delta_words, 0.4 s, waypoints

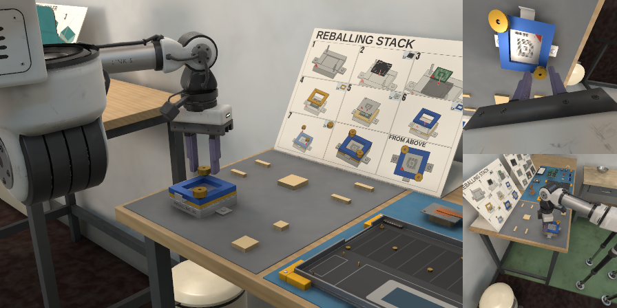R -73 413 1069, 0 100 -1, -91 0 41, 34. Base. Camera 471, -2 34 94, 100 5 0

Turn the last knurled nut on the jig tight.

R down 1 near 1 ccw 56 B500500500
